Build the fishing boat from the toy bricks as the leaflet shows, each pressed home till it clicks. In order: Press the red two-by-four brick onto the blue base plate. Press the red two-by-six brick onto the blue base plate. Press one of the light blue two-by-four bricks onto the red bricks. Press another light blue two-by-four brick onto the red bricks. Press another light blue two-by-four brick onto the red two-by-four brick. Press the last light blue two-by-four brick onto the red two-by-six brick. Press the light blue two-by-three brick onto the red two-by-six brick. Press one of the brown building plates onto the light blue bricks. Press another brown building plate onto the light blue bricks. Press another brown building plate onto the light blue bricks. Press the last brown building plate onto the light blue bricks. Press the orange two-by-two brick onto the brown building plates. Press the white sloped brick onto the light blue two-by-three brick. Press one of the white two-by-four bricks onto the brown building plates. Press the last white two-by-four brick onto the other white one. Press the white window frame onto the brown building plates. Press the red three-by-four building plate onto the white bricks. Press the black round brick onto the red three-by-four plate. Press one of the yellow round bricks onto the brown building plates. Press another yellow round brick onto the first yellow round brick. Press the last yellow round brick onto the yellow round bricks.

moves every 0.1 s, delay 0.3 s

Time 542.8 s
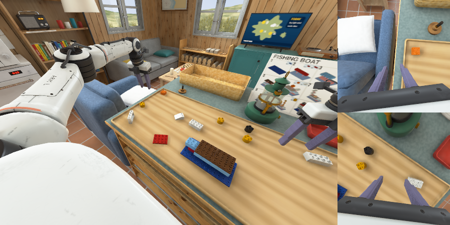C541 R622593313501600500598499479077e608522240 L464592424509597522592500460045e433528337

L499500500 B500500478
R498499501
R498499502 L497501500
hold
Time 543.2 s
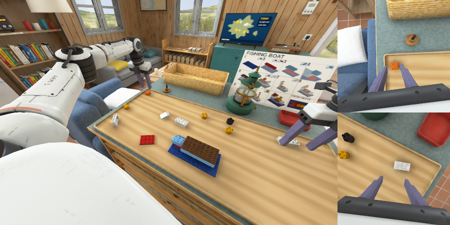C541 R622593313500600500598500479077e608522240 L464592424509597522592501460045e434528337

hold
hold
hold
hold
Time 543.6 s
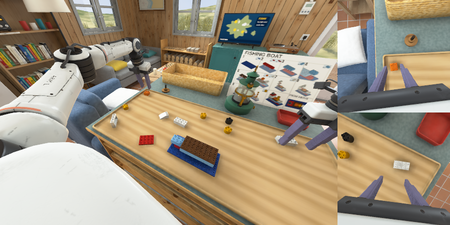C541 R622593313500600500598500479077e608522239 L464592424509597522592500460045e434528338

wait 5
L499507500
L498515500
L498520500
L500521500501499499500
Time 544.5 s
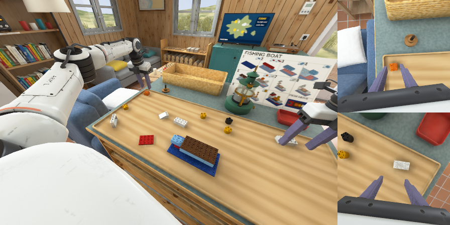C541 R622593313500600500598500479077e608522239 L464592424509597522592500460045e434528338

L501517500
L500511500500500500500
hold
L500501500
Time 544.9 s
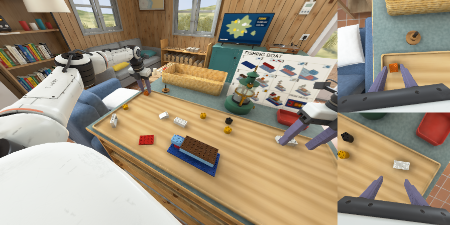C541 R622593313500600500598500479077e608522239 L463601424510597522592500461045e433531338

L499500500500500500470
hold
hold
hold
hold
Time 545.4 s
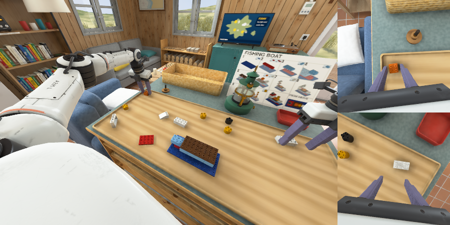C541 R622593313500600500598500479077e608522239 L463603424510597522592500461045e433533338

hold
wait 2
L501493499
L503487495
L510484482
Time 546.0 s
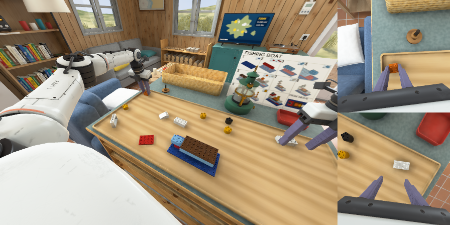C541 R622593313500600500598500479077e608522239 L463603424509597522592500461030e433533338

L517485469500501500500
L522487461e473490489
L525491457499502499500e478491490
L525493455
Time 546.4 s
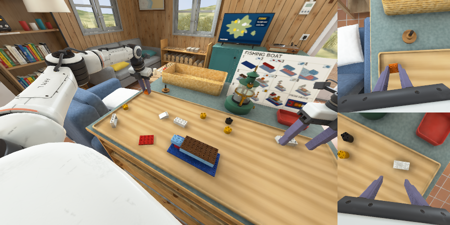C541 R622593313500600500598500479077e608522239 L466597418509597523592501461030e428530336

L525494454498501500500
L526494454499501500500
L526494455499502500500
L525494455e498494498
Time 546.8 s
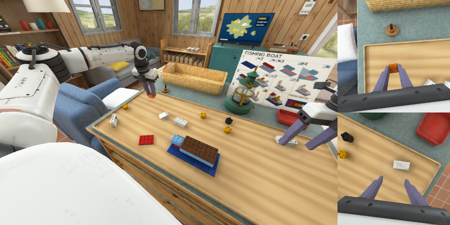C541 R622593313500600500598500479077e608522239 L477593400510597523591500459030e418527332

L526494455499502500500e502493500
L526494455499502500500e504494501
L526495455e509493503
L526494455499501500500e511492504
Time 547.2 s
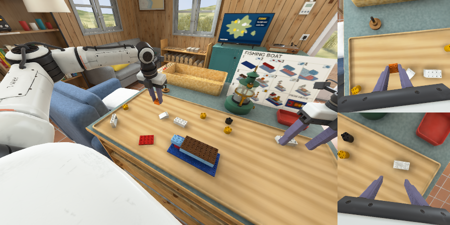C541 R622593313500600500598500479077e608522239 L488591380510597523590501457030e415525330

L525494454499502500500e514492505
L525494455e517489505
L525494455499502500500e521486505
L526494455
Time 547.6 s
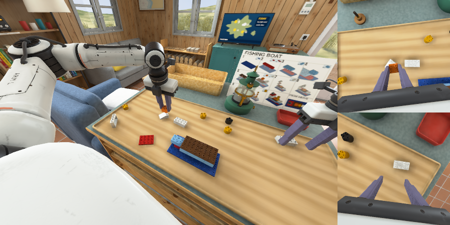C541 R622593313500600500598500479077e608522239 L500588360510597522589501455030e418522331

L526494455
L525495455499502499500
L525495456
L525496456e538483500
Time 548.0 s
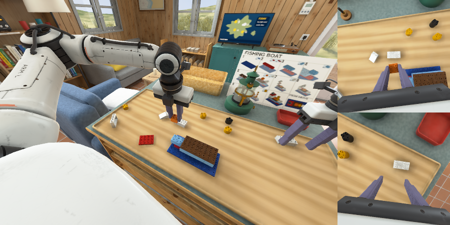C541 R622593313500600500598500479077e608522239 L511585340511597522588501453030e428516333

L523498459499502500500e539483497
L518502467
L513506477
L507508488
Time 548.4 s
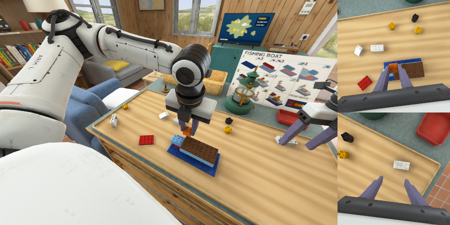C541 R622593313500600500598500479077e608522239 L522583320512597522588500452030e444510335

L503507496
L500505500
hold
hold
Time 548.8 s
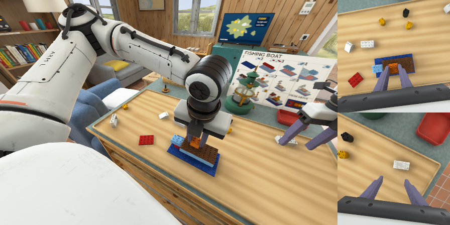C541 R621593313500600500598500479077e608522239 L527586311512597521587500451030e455507334

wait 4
L501504501
L501507501
L500507500
L500504499
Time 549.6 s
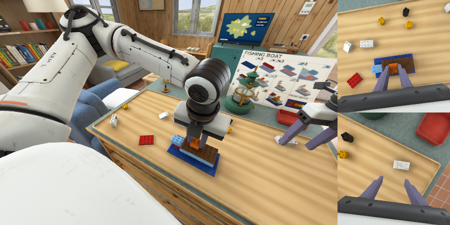C541 R622593313500600500598500479077e608522239 L527587312512597521587500451030e455508334

L500502500
L501501500
L500501501500500500500
hold
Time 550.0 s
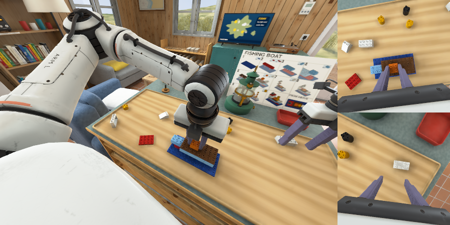C541 R622593313500600500598500479077e608522239 L527589312512597521587500451030e455509335

hold
L500502500
L500507500
L500513500
L500512500
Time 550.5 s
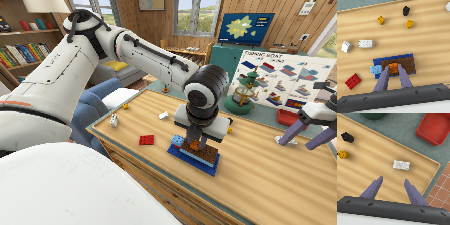C541 R622593313500600500598500479077e608522239 L527589312512597521587500450030e455509335

hold
L499506500
L499502500
L499501500
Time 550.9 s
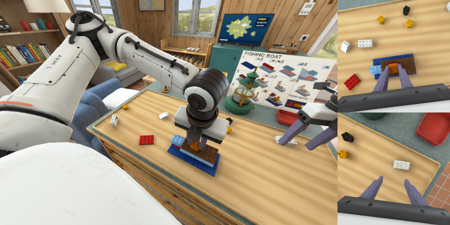C541 R622593313501600500598500479077e608522240 L528590312512597522587500451030e456510335

hold
hold
hold
L500501500500500500511
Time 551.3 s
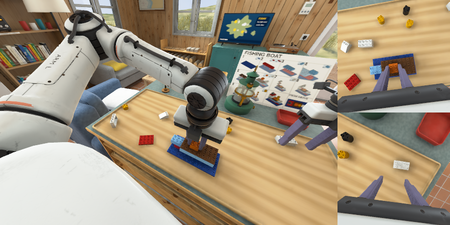C541 R622593313500600500598500479077e608522239 L527590312512597521587500450030e455510335

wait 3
L500500500
hold
L500498500
L500492500
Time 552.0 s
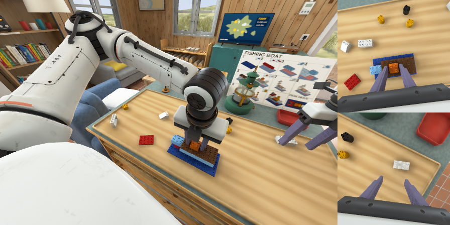C541 R622593313500600500598500479077e608522239 L527590312512597521587500450041e455510335

L500486502
L499484508500503501500
L498486514499506503504
L497492522499510504500
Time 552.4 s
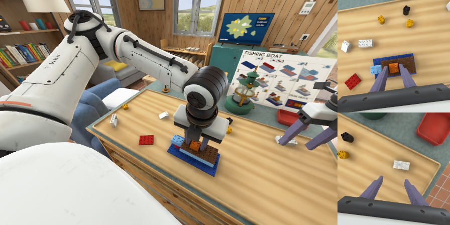C541 R622593313500600500598500479077e608522239 L527589312512597521587500450041e455510335

L495498529499514504500e484506502
L494503531498516505500e485507502
L494504532498517505500
L494506532498517505500
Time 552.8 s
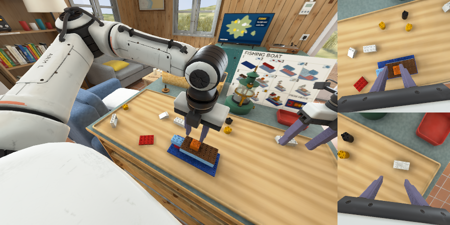C541 R622593313500600500598500479077e608522239 L526583318511598519582502442041e451509335

L494507531498516504500
L495508531498516504500
L495508531498517504500
L495508531498517504500
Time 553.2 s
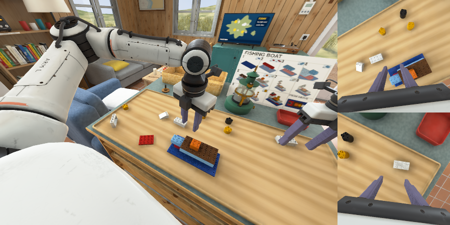C541 R622593313500600500598500479077e608522239 L524585332508599513564505424045e445514336

L494507531498517503500
L495507531498517503500
L495507531498516503500
L495507527498515502500
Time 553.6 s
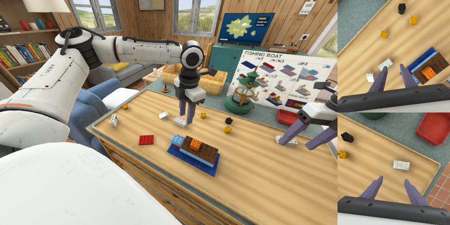C541 R622593313500600500598500479077e608522239 L521588346504600507543504410045e443518337

L496506523498513501500
L497504517499509501500
L499502511500506501500e505498500
hold
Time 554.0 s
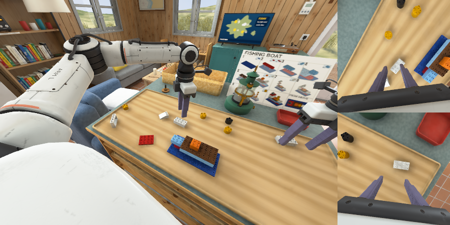C541 R622593313500600500598500479077e608522239 L519591359501600502519501402045e445522338

hold
hold
L500500501500500500500
hold
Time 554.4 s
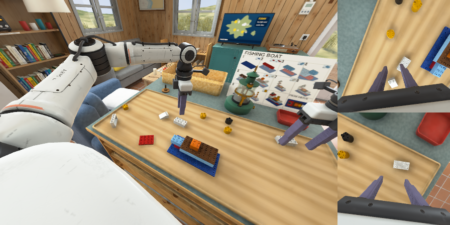C541 R622593313500600500598500479077e608522239 L518593364500600500509500400045e447523339

hold
B500500501
B500500511
B500500528
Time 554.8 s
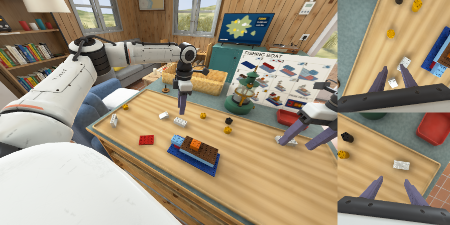C541 R622593313500600500598500479077e608522239 L518593364500600500509500400045e447523339

R499500501 L498500500 B500500542
B500500546
R499500501 B500500538
R500500500 B500500520
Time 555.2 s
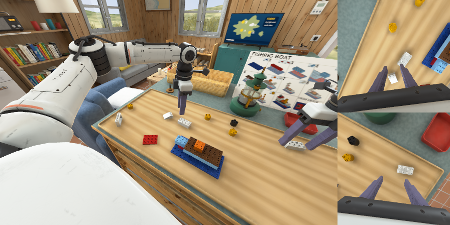C541 R621593313500600500598500479077e608522237 L518593364500600500509500400045e449523339

R501500499
R502500498 L502500500
L501500500
hold
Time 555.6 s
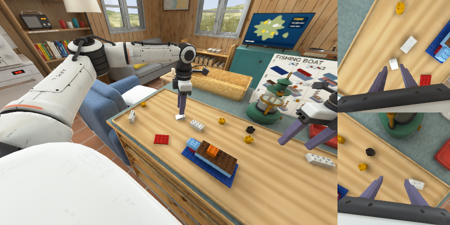C541 R621593313501600500598499479077e608522240 L518593364500600500509500400045e447523338

hold
hold
hold
hold
hold
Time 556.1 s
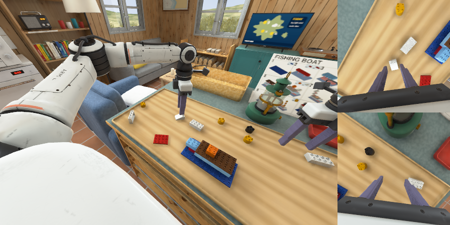C541 R621593313500600500598500479077e608522239 L518593364500600500509500400045e447523339

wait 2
R501500500 L500501500
R507500497500501500500 L499508500500497500500
R515500494500503500500 L498517500500494500500
R528500489500505500500 L499523499500494500500
R538500485500507500500 L499524499500495500500
R538501485500507500500 L500518500500496500500
R533500487500506500500 L500512501
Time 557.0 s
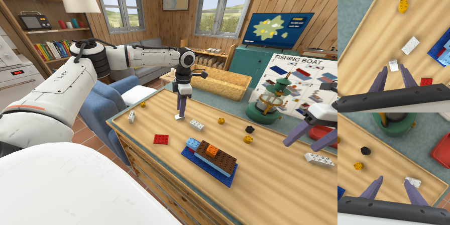C541 R626593311500600500597500476077e609523238 L517598364500600500515500401045e447524339

R524499491500504500500 L500506500
R515500494500503500500
hold
R502500500
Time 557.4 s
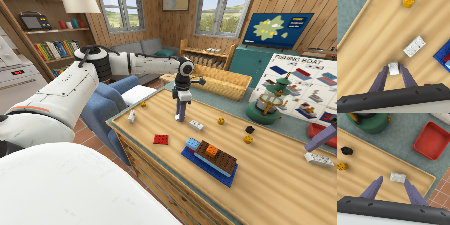C541 R642593305500600500594500467077e611525237 L517605364500600500519500402045e447528339

L500500500500500500470
hold
hold
hold
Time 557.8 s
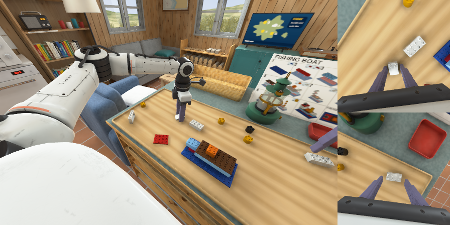C541 R645593304500600500594500465077e610526237 L517605364500600500519500402045e447528339

hold
hold
hold
hold
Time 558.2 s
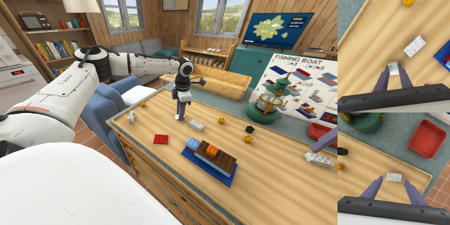C541 R645593304500600500594500465077e610526237 L517605364500600500519500402031e447528339

L500493499
L500487497500499500500
L501487495500494500500
L502491493500489500500e501492499
L502493491500485500500
L502493489500483500500
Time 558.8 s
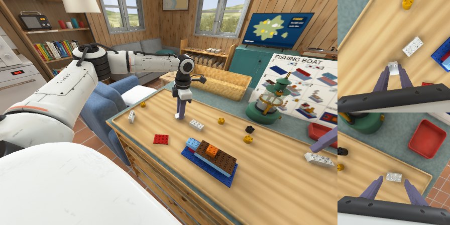C541 R645593304500600500594500465077e610526237 L517601363500600500521500402031e446527339

L502494488499482500500
L502494488499482500500
L502495488500482500500
L502495488500482500500
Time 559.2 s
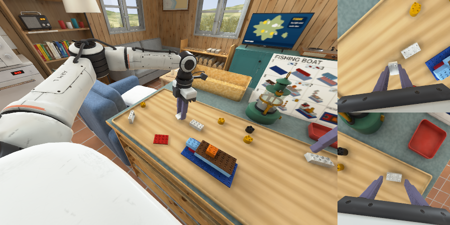C541 R645593304500600500594500465077e610526237 L518598359500600500544500410031e446524339

L502495488499482500500e502494499
L502495487499482500500e500491498
L502495487500482500500e501494499
L502495487500482500500
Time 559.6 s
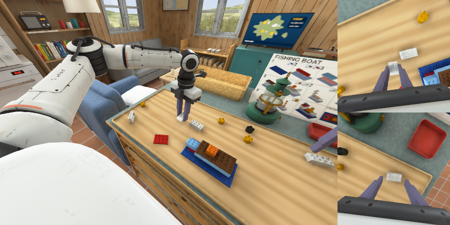C541 R645593304500600500594500465077e610526237 L519596354500600500567500426031e446523339

L502496488500482500500
L503496488499482500500
L503496487499482500500
L502496487500482500500
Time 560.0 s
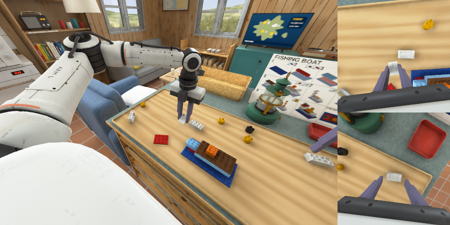C541 R644593304500600500594500465077e610526237 L520594348500600500585500447031e446520338

L502496488500482500500
L503496488500482500500e503492498
L503496487500482500500
L502496487500482500500
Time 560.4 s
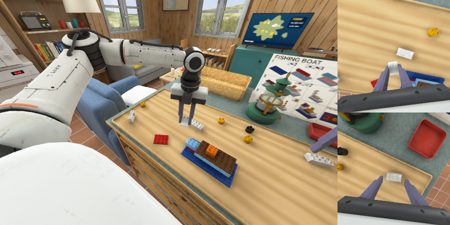C541 R644593304500600500594500465077e610526237 L521592342500600500596500473031e446519338

L502497488500482500500
L502497487499482500500
L502496487499481500500
L502496487500482500500
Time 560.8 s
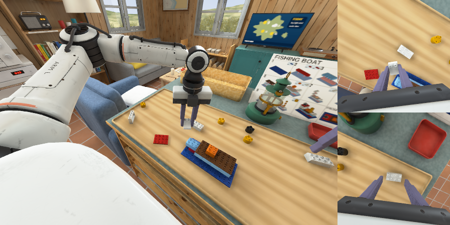C541 R645593304500600500594500465077e610526237 L522590337500600500600500501031e447516337

L502497487500482500500
L503497487500482500500e504491497
L503497488500482500500
L502497487500482500500
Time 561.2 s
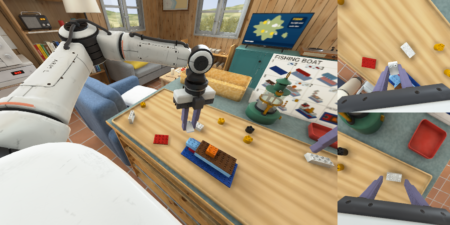C541 R645593304500600500594500465077e610526237 L523589331500600500596500529031e448514336

L502498487499482500500
L502498487500482500500
L502499487500482500500
L502500487500483500500
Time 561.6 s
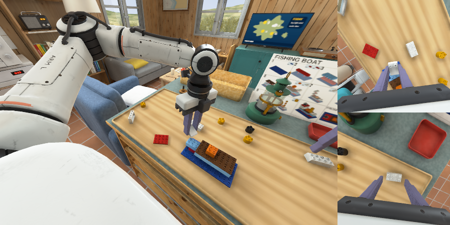C541 R645593304500600500594500465077e610526237 L524588325500600500584500554031e450511335

L502502489499487500500
L502505491499491500500
L501508494
L500508498e502499499
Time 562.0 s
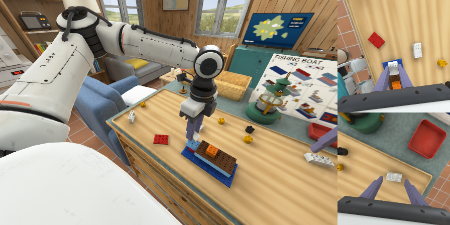C541 R645593304500600500594500465077e610526237 L525587320500600500567500574031e452509335

L500505500e501498499
Le501498499
L500500500501500500500
hold
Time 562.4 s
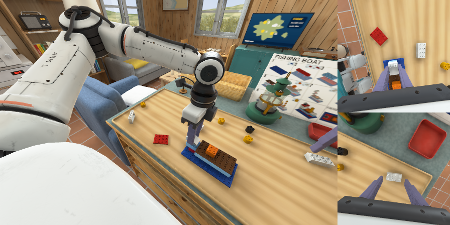C541 R645593304500600500594500465077e610526237 L526590318500600499562501578031e454508334

hold
hold
hold
L501502499
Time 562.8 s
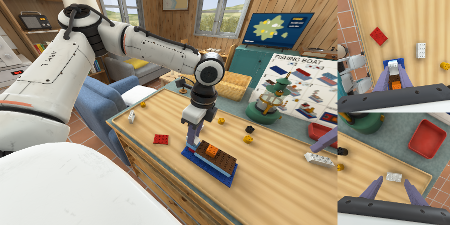C541 R645593304500600500594500465077e610526237 L526590318500600500562500578031e454507334

L502504499
L501505499
L501505499
L501504499
L502503499
L501502500
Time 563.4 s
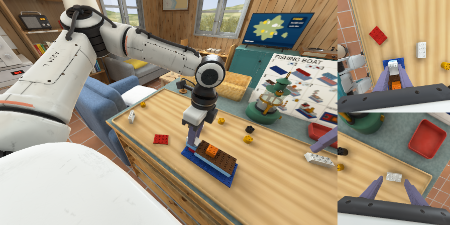C541 R644593304500600500594500465077e610526237 L526592317500600500562500578031e455508334

L500501501
L499501501
L499501500
hold
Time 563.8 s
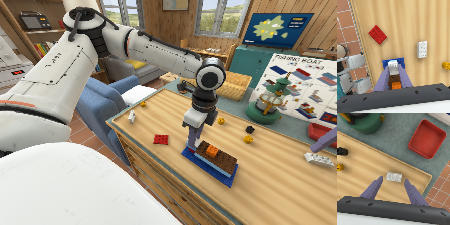C541 R645593304500600500594500465077e610526237 L527593317500600500562500578031e456508334

L500502500
L500507500
L500513500
L500514500
hold
